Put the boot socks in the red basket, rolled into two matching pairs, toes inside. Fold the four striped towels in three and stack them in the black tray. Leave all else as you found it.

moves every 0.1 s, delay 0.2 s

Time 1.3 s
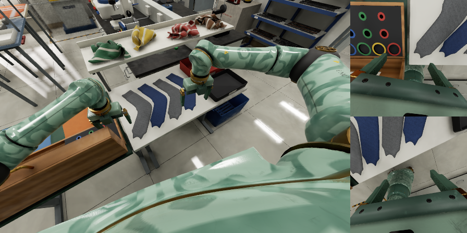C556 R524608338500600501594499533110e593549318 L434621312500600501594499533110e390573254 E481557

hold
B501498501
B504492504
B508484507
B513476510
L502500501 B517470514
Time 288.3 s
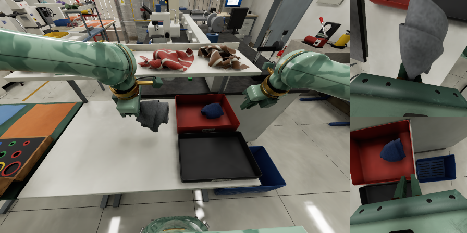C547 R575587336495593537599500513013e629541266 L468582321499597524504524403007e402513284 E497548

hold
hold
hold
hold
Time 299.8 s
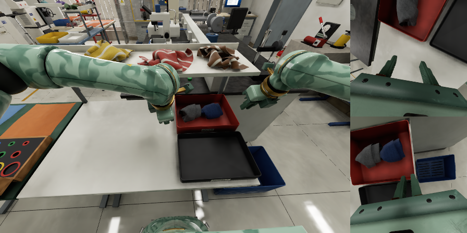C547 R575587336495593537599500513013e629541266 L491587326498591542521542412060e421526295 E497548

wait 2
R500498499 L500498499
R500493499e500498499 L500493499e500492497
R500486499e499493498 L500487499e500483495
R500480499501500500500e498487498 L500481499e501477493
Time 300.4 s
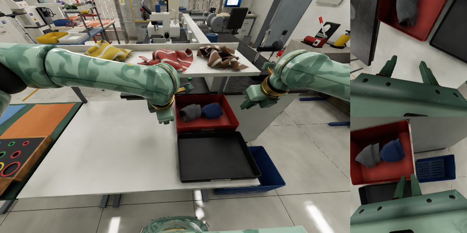C547 R575587336495593537599500513013e629541266 L491587326498591542521542412060e421525295 E497548

R500477499e498484498 L500477499e501475492
R500472499e497481498 L500472499e500472491
R500473499e497480498 L500473499e500473492
R500476499e497480498 L500477499e501476493
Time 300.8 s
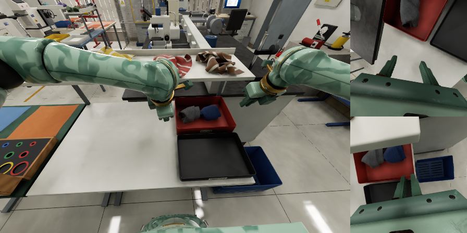C547 R575585339495593537599500513013e628544268 L491586329498590542521542412060e421524296 E497548

R499478500e497479498 L500478499e501477493
R500477500e497479498 L500478500e500476493
R500476499e498479498 L500476500e500476493
R500480499e498482498 L500479499e500480495
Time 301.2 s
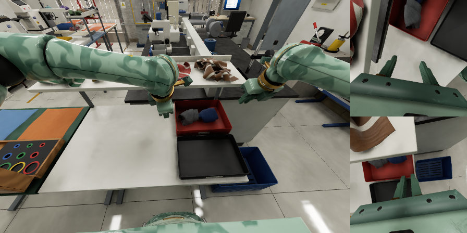C547 R574585343495593537599500513013e627545271 L490585333498591542521542412060e422523297 E497548

R500481500e498482498 L500480499e500481495
R500480500e498480498 L500480500e500479495
R500478500e498480499 L499479500e500479495
R500481500e498483499 L500481500e500482496
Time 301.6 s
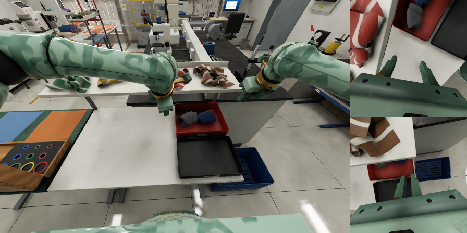C547 R574585346495593537599500513013e626546273 L490585336498591542521542412060e422523297 E497548

R499482500e498484499 L500482500e500482496
R499483500e498484499 L500483500e500482496
R500482499e498484499 L499483499e500483497
R500481500e498483499 L500482499e500482497
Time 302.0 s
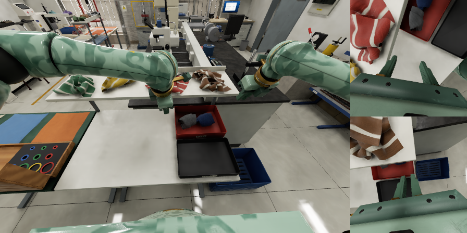C547 R574585348495593537599500513013e625546275 L490585338498591542521542412060e422523298 E497548

R500482500e498483499 L500482500e500482497
R500486500e498485499 L500486500e500485498
R500492500e498491499 L500492500e500490499
R500497499499500500500 L500497500
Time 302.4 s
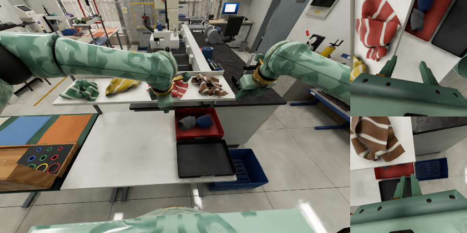C547 R574586350496593537599499513013e624547277 L490586340498591542521542412060e423523299 E497548

R500500499
hold
hold
hold
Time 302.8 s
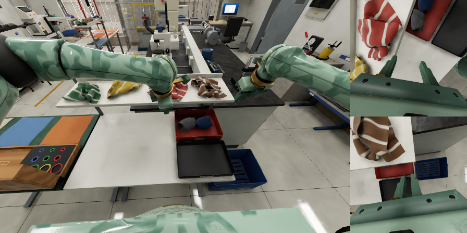C547 R574588351496593536599500513013e623548277 L490589341498591542521542412060e423524299 E497548

L497497501500501499500
L493494504499502498495
L487490508499503496500
L483486512499504495497
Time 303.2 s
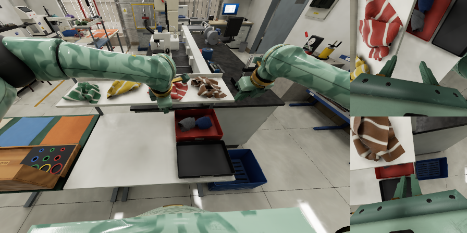C547 R574588351495593536599500513013e623548277 L489588342499591542521541411060e422524299 E497548

L480484514498505494500
L480483515498505494497
L480487517498505494500
L481491520498505494500
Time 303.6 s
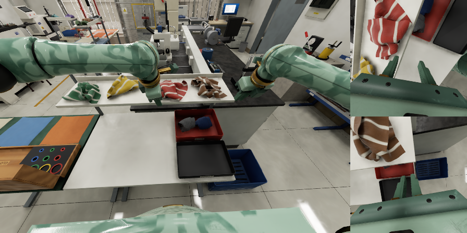C547 R574588351495593536599500513013e623548277 L481581348510591539518537409049e410526296 E497548

L483497523499505493500
L485502525500504493500
L485506527500504494500
L485506527500504494497
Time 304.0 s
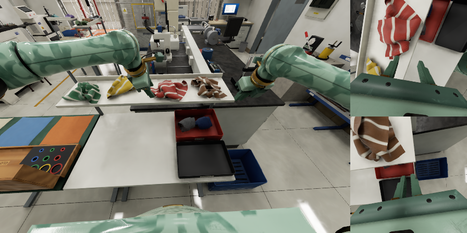C547 R574588351495593536599500513013e623548277 L475579356520591536515534407049e405530294 E497548

L486506527500503493500
L486506527501503493500
L487506526500504494500
L488505524500503495500
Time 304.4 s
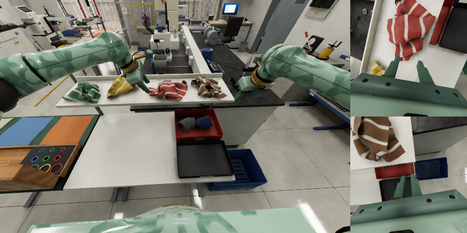C547 R574588351495593536599500513013e623548277 L469582368531589534513532406046e404537294 E497548

L492504517501502496500
L495502510501501497500
L497500504
hold
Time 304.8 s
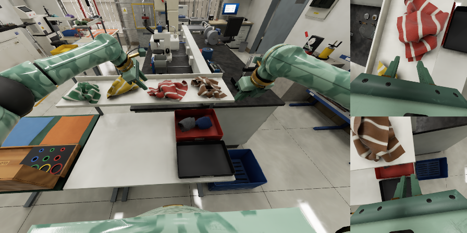C547 R574588351496593536599500513013e623548277 L464584377538586533511531406046e407542295 E497548

L500500500500500500500
hold
hold
L500499499499498499500
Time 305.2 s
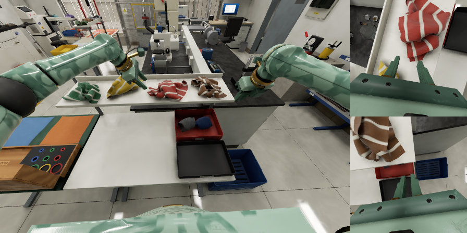C547 R574588351496593536599500513013e623548277 L464584378539586533511531406046e408543296 E497548

L500499499498496498500
L501500499495492497500
L501501500493488496500
L501501500492486495500
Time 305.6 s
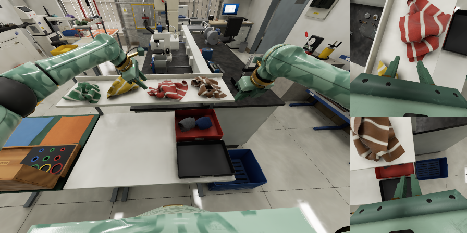C547 R574588351495593536599500513013e623548277 L464584377540586533515529405046e408543296 E497548

L501501499492485494500
L501501499492485494500
L501501499492486494500
L502501499492486494500
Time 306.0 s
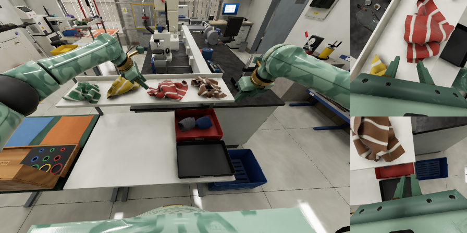C547 R574588351495593536599500513013e623548277 L465585377540587530537515408046e409542296 E497548

L502501500492485494500
L501501500492485494500
L501501499492485494500e501495501
L501501499492486494500
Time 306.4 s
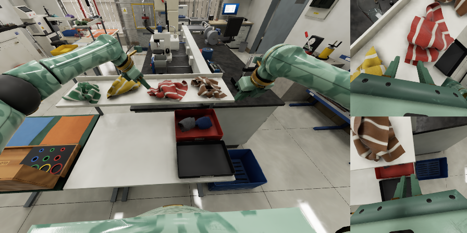C547 R574588351495593536599500513013e623548277 L465586378541587529556500417046e410542297 E497548

L501501499492486494500
L502501499491485494500
L502501500491485494500
L501501500492486494500
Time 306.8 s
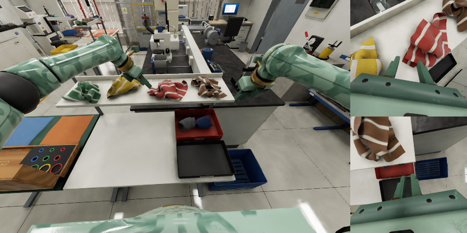C547 R574588351496593536599500513013e623548277 L466586377543586527572485432046e410541297 E497548

L501501499492486494500
L501501499492485495500
L501501500492485495500
L502501500492486494500
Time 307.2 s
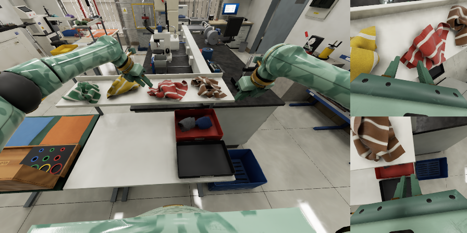C547 R574588351496593536599500513013e623548277 L466587377545586525583471452046e411541297 E497548

L502501499493487494500
L501501499495491496500
L500500499496494498500
L500499499498497499500
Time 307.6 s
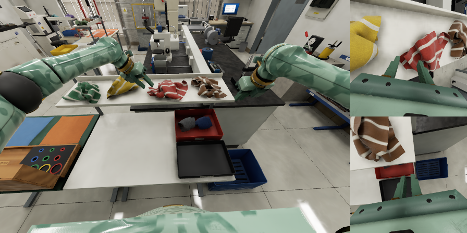C547 R574588351495593536599500513013e623548277 L467588377547585525588460473046e412541297 E497548

L501499500
hold
hold
L501503500
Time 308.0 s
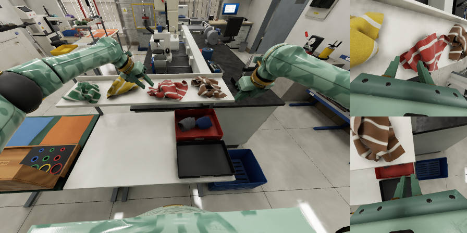C547 R574588351495593536599500513013e623548277 L467588378547585525588458477046e412541298 E497548

L504507501
L506511503
L507513503
L507512503
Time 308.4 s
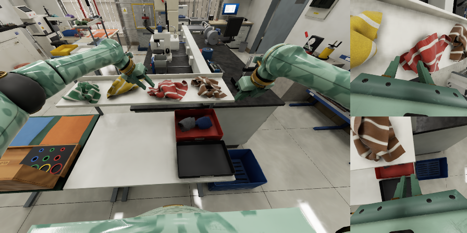C547 R574588351496593536599500513013e623548277 L469590378547585525588458477046e414542298 E497548

L505509502
hold
L501503500500500500503
L501503500500500500503
